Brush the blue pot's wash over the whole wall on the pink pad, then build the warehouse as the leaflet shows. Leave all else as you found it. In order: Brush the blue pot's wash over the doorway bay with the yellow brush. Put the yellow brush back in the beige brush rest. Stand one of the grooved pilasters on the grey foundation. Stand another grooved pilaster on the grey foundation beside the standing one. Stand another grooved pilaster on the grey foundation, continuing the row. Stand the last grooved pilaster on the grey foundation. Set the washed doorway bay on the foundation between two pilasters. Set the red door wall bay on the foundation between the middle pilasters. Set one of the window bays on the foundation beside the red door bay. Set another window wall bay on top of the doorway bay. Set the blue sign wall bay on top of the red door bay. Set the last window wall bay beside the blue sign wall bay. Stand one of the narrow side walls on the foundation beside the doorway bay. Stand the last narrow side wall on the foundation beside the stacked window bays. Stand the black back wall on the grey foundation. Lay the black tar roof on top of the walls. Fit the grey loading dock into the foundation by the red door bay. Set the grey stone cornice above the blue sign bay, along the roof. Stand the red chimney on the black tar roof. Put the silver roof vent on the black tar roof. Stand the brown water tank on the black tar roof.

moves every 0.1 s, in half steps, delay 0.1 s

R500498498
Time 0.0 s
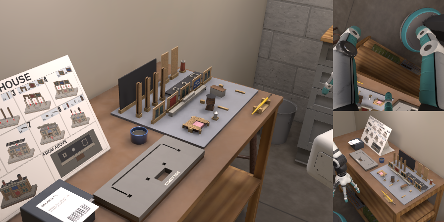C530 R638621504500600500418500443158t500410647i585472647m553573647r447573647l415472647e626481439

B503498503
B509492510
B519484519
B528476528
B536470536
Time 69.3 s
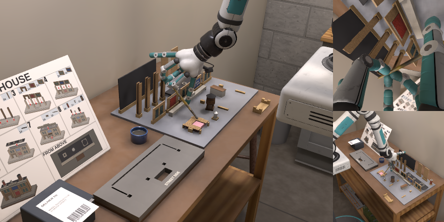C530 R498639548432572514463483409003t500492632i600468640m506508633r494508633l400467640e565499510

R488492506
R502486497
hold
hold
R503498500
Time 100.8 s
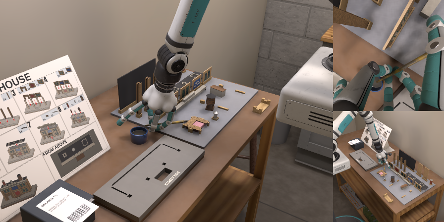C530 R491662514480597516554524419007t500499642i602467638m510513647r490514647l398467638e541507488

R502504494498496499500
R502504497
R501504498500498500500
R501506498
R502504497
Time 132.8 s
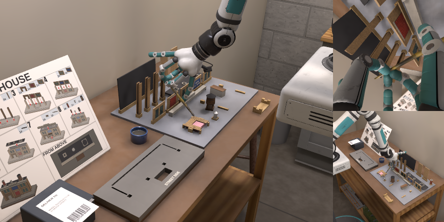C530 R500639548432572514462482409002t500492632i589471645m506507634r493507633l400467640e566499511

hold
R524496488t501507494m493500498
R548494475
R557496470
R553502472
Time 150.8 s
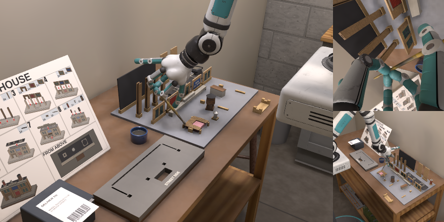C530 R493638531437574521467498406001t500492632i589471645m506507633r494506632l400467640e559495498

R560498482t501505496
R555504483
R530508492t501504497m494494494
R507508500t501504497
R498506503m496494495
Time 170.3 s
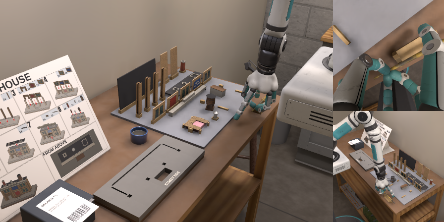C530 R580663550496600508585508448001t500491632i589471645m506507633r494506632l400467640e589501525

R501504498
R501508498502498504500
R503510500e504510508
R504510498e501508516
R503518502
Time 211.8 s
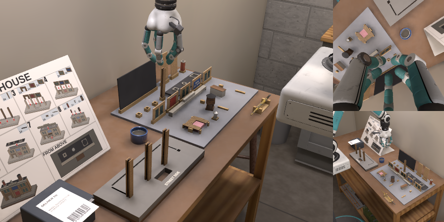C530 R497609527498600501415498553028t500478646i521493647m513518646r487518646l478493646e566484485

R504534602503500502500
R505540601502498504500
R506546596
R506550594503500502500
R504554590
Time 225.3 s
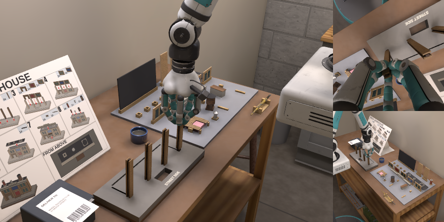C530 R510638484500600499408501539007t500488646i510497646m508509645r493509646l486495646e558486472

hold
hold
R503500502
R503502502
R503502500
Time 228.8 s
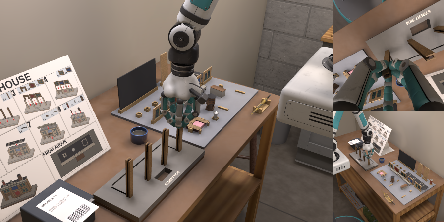C530 R510640484500600499408501539007t500488646i510498646m507509645r493509646l486495646e556487473

R504498498t499519488i479498487m489489491r508485490
R501496498t499517489i482497490m491492494r506488492l523502485
R501494498t499515491i486497492m493495496r503491494l520501488
R501496498t499515491
R503498500t499517489i483497490m492493494r505488493l523502485
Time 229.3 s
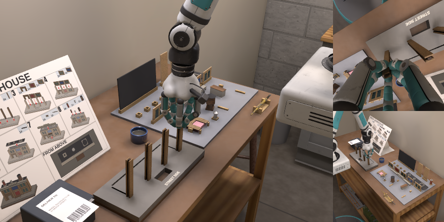C530 R510640483501600499408501539008t500488646i510498646m507510646r492509646l486495646e556487472

R503500500t499520487i481498489m490490492r507486492l526503483
R503502500t499518488i483497490m492493493r505488493l523502485
R502502501t499518489i481498489m490491492r507487491l524502484
Rt499519487i479498487m489489490r508485489l526503482
R504502501t499519487
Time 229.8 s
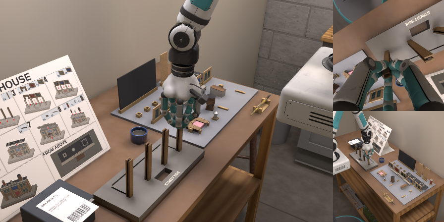C530 R510640483500600499408501539007t500488646i510498646m507509645r493509646l486495645e556487472

R502498501t499519487m489489491
Rt499519487
Rt499519487r508485490
R500496503t499519487
Rt499519487i479497487m489490491
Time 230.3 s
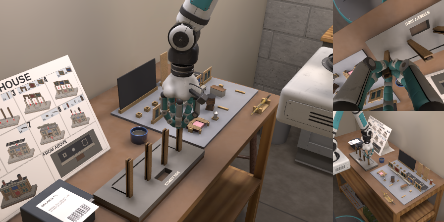C530 R510640484501600499408501539007t500488646i510498646m507509645r493509646l486495645e556487473

Rt499519487
R502498501t499519487
R502500501t499519487
R502502501t499519487
R502504501t499519487
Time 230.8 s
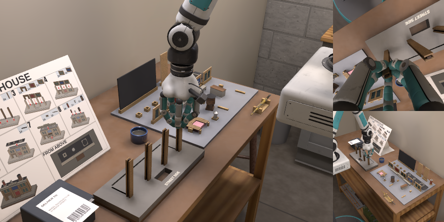C530 R509640484501600499408501539007t500488646i510498646m507509645r493509646l486495645e556487473

R504502501t499519487
Rt499519487
R503498502t499519487
R505498504t499519487
R505498504t499519487
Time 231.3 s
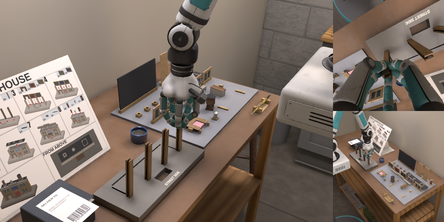C530 R510640484501600499408501539007t500488646i510498646m507509645r493509646l486495645e556487473

R506496502t499519487
R506496502t499519487
R503498502t499519487i479496488
R502500501t499519487
R503502500t499519487m490490492
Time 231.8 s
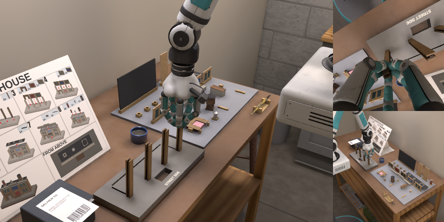C530 R510640484500600499408501539007t500488646i510497646m507509645r493509646l486495645e556487473

Rt499519488
Rt499519488
Rt498519488
R504498501t498519487r507485490
R507498500t498520487
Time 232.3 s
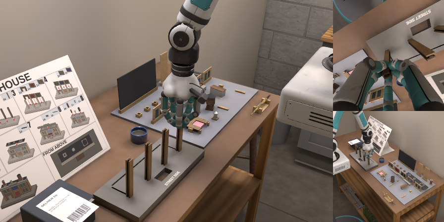C530 R510640484500600499408501539007t500488646i510497646m507509645r493509646l486495645e556487473

R506498499t498520487
R506496499t498518488i482497489m491492493r506487491l524502484
R504496498t498519487i480498487m489490491r507485489l526502482
R503498500t498517489i483497490m491493494r505488492l523501485
R503500500t498519488i481497489m490491493r506486491l525502483
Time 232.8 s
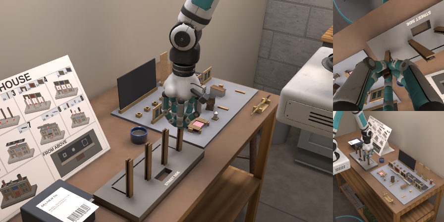C530 R511640484500600499408501539007t500488646i510498646m507509645r493509646l486495645e556487473

R503502502t498520487i480498488m489490492r507485490l526503482
Rt498520487
R503502500t498519487i480497488
R503502500t498519487
R504498501t498519487
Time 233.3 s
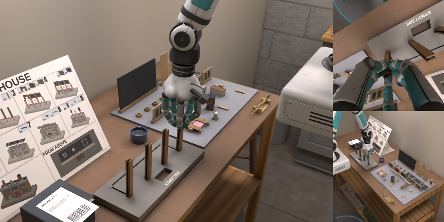C530 R510640484500600499408501539007t500488646i510498646m507509646r493509646l486495645e556487473

R504498498t498519487
R504498498t498519487
R503494500t498519487m489491491
R503496500t498519487
R501498498t498520487
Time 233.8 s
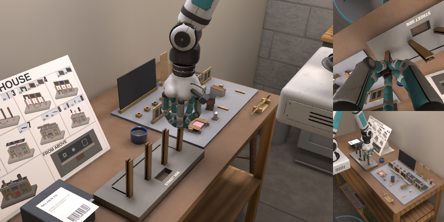C530 R511640483500600499408501539007t500488646i510498646m507509645r493509646l486495645e556487472

R503500500t498520487m490491492
R502502501t498519487
Rt499514492i486497493m493496496r504490495l520501488
R503502500t499515491i485497492m493495495r504489494l521501487
R503502502t499515491
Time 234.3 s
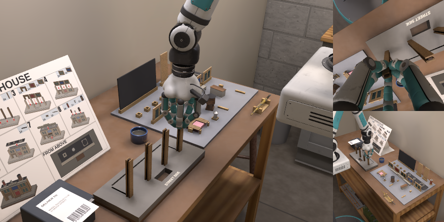C530 R510640483500600499408501539008t500488646i510498646m507510645r493509646l486495645e556487472

Rt499518489i483498490m491492493r506487492l524502485
Rt499519488i480498488m490490492r508485490l526503483
Rt499519488i479499487m489489491r508484489l526503482
Rt498519488
R503500500t498519487i480498487
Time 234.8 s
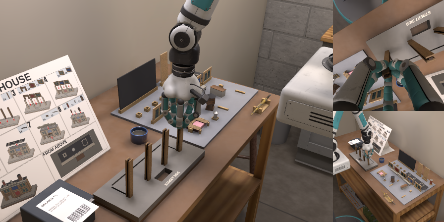C530 R510640484500600499408501539007t500488646i510498646m507509645r493509646l486495645e556487473

R501496498t498519487
Rt498519488l526504482
R502500501t498517490i483496491m492493494r506488492l523503485
Rt498518488i481497489m491491492r508486490l525503483
R504502501t498517490i483496491m492493494r506488492l523503485
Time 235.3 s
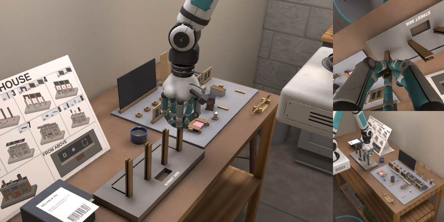C530 R510640483501600499408501539007t500488646i510498646m507510645r493509646l486495645e556487472

Rt498518488i481497488m491491492r507486490l525503483
R500502500t498517489i483497490m492493494r506488492l523503485
R498500499t498518488i481497488m490491492r507486490l525503483
R500498500t498519488i480498488m490490492r508485490l526504482
R502498501t498519488
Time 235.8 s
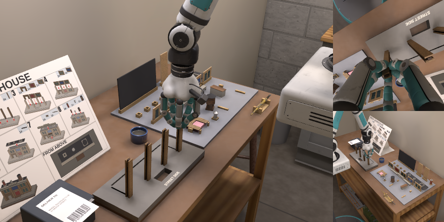C530 R510640483501600499408501539007t500488646i510498646m507509645r493509646l486495645e556487472

R500496503t498519488i480497488
Rt498519488
R502498501t498519487
R503500500t498519487
R503502500t498519487
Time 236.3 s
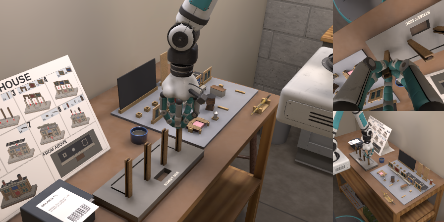C530 R509640483501600499408501539007t500488646i510498646m507509645r493509646l486495645e556487473

R503504500t498519487i480496488
Rt498519487
R504500501t498519488
R502498504t498519488
R504498505t498519487
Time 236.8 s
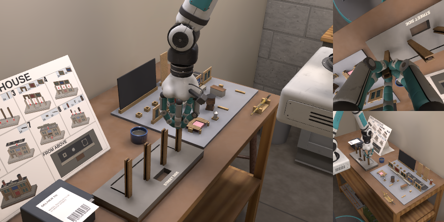C530 R509640484501600499408501539007t500488646i510498646m507509645r493509646l486495645e556487473

Rt499514491i487497493m494495496r504490494l520501487
R503496502t498516491i484498492m492493495r505488493l522502486
R503496502t498517489i482498489m491491493r506486491l524503484
R503498502t498517489i484497491m492493494r505488492
R504500501t498516490i485497492m493494495r505489493l522502486
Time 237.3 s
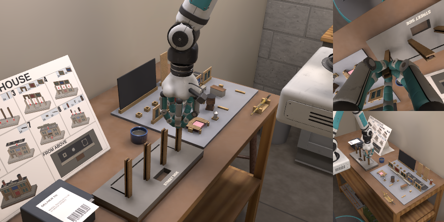C530 R509640484500600499408501539008t500488646i510498646m507510646r493509646l486495645e556487473

Rt498516490i483498490m491492493r506487492l523502485
R503502500t498518488i481498488m490490491r507485490l526503482
Rt498519487i480499487m489489490r508484489l527504481
Rt498519488i480498488m490489491l526504482
R503500502t498519488
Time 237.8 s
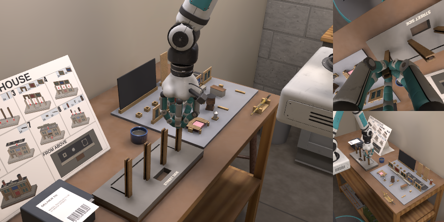C530 R509640484500600499408501539007t500488646i510498646m507509645r493509646l486495645e556487473

R504498505t498519488
R505498504t498519488
R504496501t498519488m490490492
R507494500t498519488i480497488
R507496500t498519487
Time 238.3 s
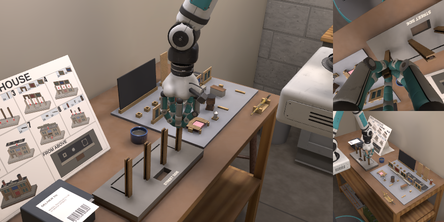C530 R510640484501600499408501539007t500488646i510498646m507509645r493509646l486495645e556487473

R504498501t498519487
R502500501t498519487
R502502501t498519487
Rt498519488
R504504501t498519488
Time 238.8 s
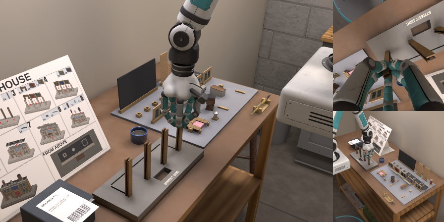C530 R510640484500600499408501539007t500488646i510498646m507509645r493509646l486495645e556487473

R502502501t498519488i480496489
R504500501t498519488
R507500500t498519488
R508498499t498519488i480496488m490491492
R507496498t498519488
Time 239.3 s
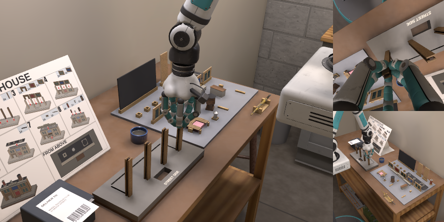C530 R511640484500600499408501539007t500488646i510498646m507509645r493509646l486495645e556487473

Rt498519487r508485490
R501498498t498519487
R502500501t498519487l527503482
R502502501t498517489i483497490m492493494r506487492l524502484
Rt498514492i487497493m494496496r504490494l520501488
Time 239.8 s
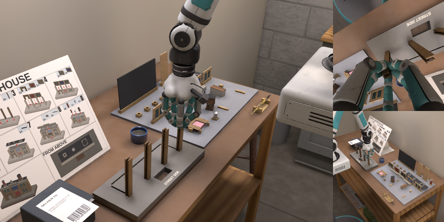C530 R510640484500600499408501539007t500488646i510498646m507509645r493509646l486495645e556487473

Rt498515491i484498491m492494495r505488493l522502486
R504502501t498517489i482498489m491491493r507486491l525503484
R506500499t498520487i479499487m489489491r508484489l527504481
R504498498t498519488l526504482
Rt498519488i480498488m490489491
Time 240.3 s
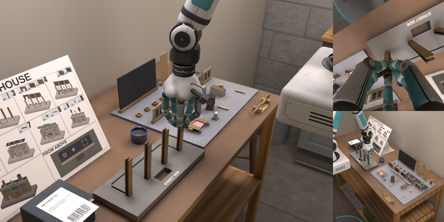C530 R511640484500600499408501539007t500488646i510498646m507510645r493509646l486495645e556487473

R502496497t498517489i482497490m491491493r507486491l524503484
R501496498t498516491i484496492m493494495r506488493l522502486
R500498500t498514492i487497493m494496496r504490494l520502488
R502500501t498514491
Rt498516490i486497492m494495496l522502486
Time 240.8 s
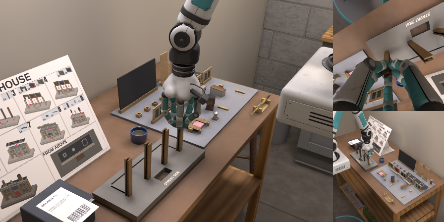C530 R510640483501600499408501539008t500488646i510498646m507510646r493509646l486495645e556487472

R504502501t498516490
Rt498515490
R502502501t498515490i485497492m493493495r505488493
R502500501t498517489i483498490m492491493r506486491l524503484
R501498498t498518488i480498488m490489491r508485489l526504482
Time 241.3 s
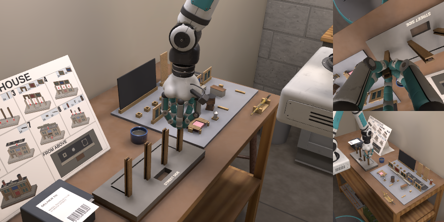C530 R510640483501600499408501539008t500488646i510498646m507510646r493509646l486495645e556487473

Rt498519488i479498487r509484489
R500496500t498514492i486497493m494495496r504490494l520502488
R499494502t498515491i485497492m493494495r505489493l521502486
Rt498514491i486497492m494495496r504490494l520502487
R502500501t498518488i484497490m493493494r505488492l524503484
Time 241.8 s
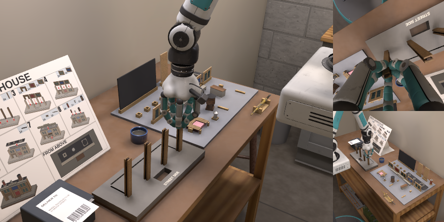C530 R510639483501600499408501539008t500487646i510498646m507510646r493509646l486495645e556487472

Rt498517489i485497492m493494495r505489494l523503485
R504502501t498514492i486497493m494495496r504490494l521502487
Rt498515491i484497491m492492494r506488493l522503486
Rt498515491i485497492m493493495r505488493
Rt498518489i482498490m492491494r506487492l525503484
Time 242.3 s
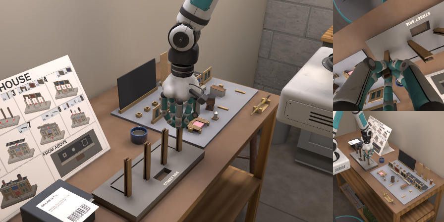C530 R510640483500600499408501539008t500488646i510498646m507510646r493509646l486495645e556487472

R502498501t498519488i480498488m490489492r508485490l526504482
R502498504t498518488i479499487m490489491r508484489
Rt498516490i483497490m492492493r506487492l523503485
R506494502t498514492i486497493m494495496r504490494l520502488
R506494502t498515490i484497491m493493494r505488492l522503486
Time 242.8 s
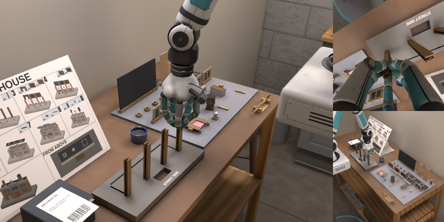C530 R510639484501600499408501539008t500488646i510498646m507510646r493509646l486495645e556487473

R503498502t498515491i486497493m494495496r504490494l521502487
R502502501t498516490l522503486
Rt498515491
R504502501t498516490i485497492m493493495r505489493l524503485
R503500500t498515491i486497493m494494496r504490494l522503486
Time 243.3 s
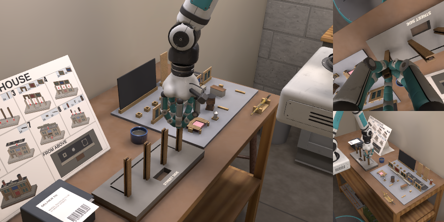C530 R510640484500600499408501539008t500488646i510498646m507510646r493509646l486495645e556487473

Rt498516490i485497491m493493494r505489493l523503485
Rt498517489i482498490m492491493r506487492l524504484
Rt498515491i486497492m494494495r504490494l521503486
Rt498514492l520502488
Rt498514491
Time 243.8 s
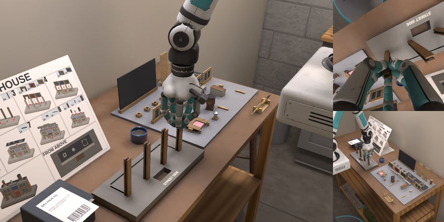C530 R510640484500600499408501539008t500488646i510498646m507510646r493509646l486495645e556487473

Rt498516490i486497493l522503486
Rt498516490
Rt499511493i491500495m496496497r503493496l516502490
Rt500503498i497499499m499499499r501498499l505501498
Rt500499500i500499500m501500500r499500500l499500500
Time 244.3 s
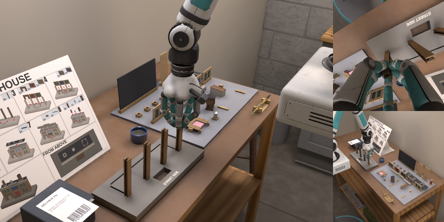C530 R510640484500600499408501539009t500487646i511498646m507510646r492510646l486495646e556487473

Ri500499500r499500500
Rt500499500i501499500m500501500r499501500l500499500
Rm500501500l500499500
Rt500497499i503499499m502503499r498503499l497499499
Rt500492500i510496499m504505500r495506500l492497500
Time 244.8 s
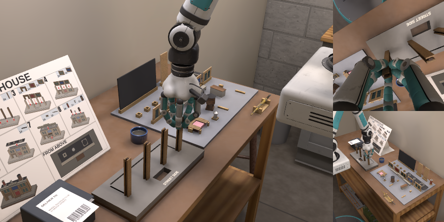C530 R510640484501600499408501539013t500485646i513497646m508512646r491511646l483494646e556487473

Rt500490500i513495499m505507500r495508500l490497500
Rt500493501i509496501m505506501l493498501
Ri504498501r498504501l498500501
hold
Rl502501500
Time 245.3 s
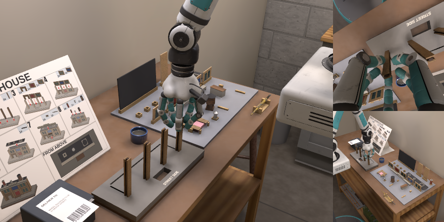C530 R510640484501600499408501539031t500476647i523493646m514519646r486519647l475492647e556487473

R504492501
R504484501
R502472501
R502466501
R503468500
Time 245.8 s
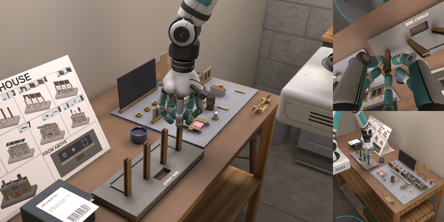C530 R510635484500600499408501539032t500475647i523493646m514519646r486519647l477492646e560484472

R504476501
R502486501
hold
hold
hold
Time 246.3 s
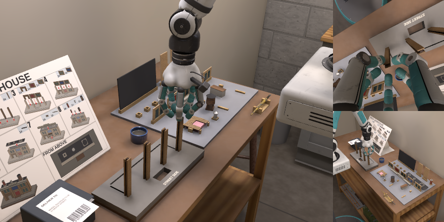C530 R510632484500600499408501539032t500475647i523493646m514519646r486519647l477492646e562483471

Rt500496502i506498503m503504502r497504502l494498502
Rt500479506i526491507m513517506r487517506l474491506
Rt500458505i562479500m526536505r474536505l437480500
Rt500446499i578474484m529541501r468543500l422475484
Rt500455494i560481481m528538494r472538494l441481481
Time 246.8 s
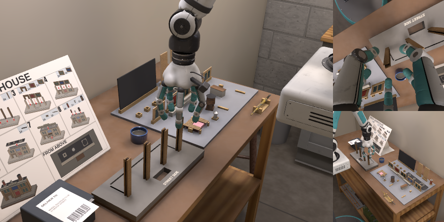C530 R510632484500600499408501539089t500446653i561480653m531542653r469542653l438480653e562483471

Ri532490483m517524494l469490483
Rt500489496i512496491l488496491
Rt500496499i507498494l492497494
Ri506498494r499502499
Rt500501500r500501500l496498496
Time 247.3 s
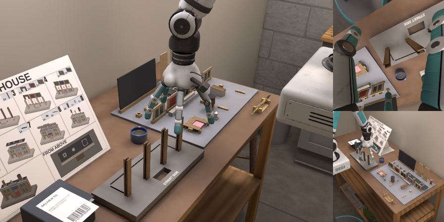C530 R510632484500600499408501539158t500409647i610464632m552572647r447572647l389464631e562483471

R508496513t500510500m498497500r502497500
R514490532t500512500m496494500r505494500l499500499
R519486556498502496500t500511500m495492500r506492500
R526486576496504492500t500508499m494492499r506492499
R528494590495506489500t500506500m494492500r506491500
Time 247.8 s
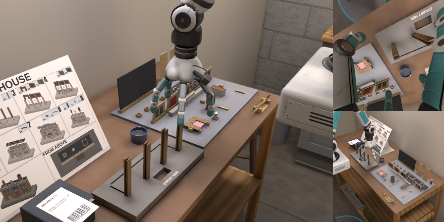C530 R513630495503600497409504541140t500424647i612464629m547564647r454564647l390464631e564482476

R530504594492508487500t500505500m494492500r506491500
R527520592492510484500t500504500m494492500r507491500
R525534588493510482500t500505500m494491500r507491500
R523552577494510481500t500506500m494492500r507491500
R518568563493510482500t500507500m494491500r507491500
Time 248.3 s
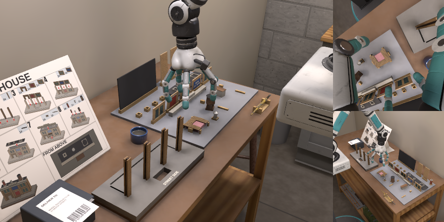C530 R521637519518598488415521547114t500432647i612463629m538552647r463551647l389464631e558492493

R513580547493508485500t500508500m493491500r507490500
R508586533495506489500t500508500m493491500r507490500
R505574521498502493500t500508500m493491500r507490500
R503554510t500508500m493491500r507490500
R502532504t500508500m493490500r507490500
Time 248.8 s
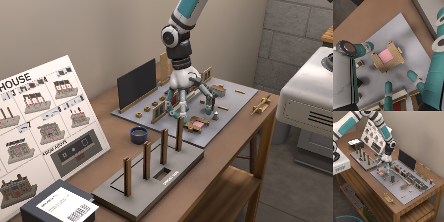C530 R522657527526595483419531550083t500444647i612463629m528539647r473537647l389464631e548511505

Rt500510500m493490500r507490500
R500500500502502501500t500511500m493490500r507490500
Rt500511500m493490500r507490500
R503498500t500511500m493490500r503495500
Rt500511500m496495500r503495500
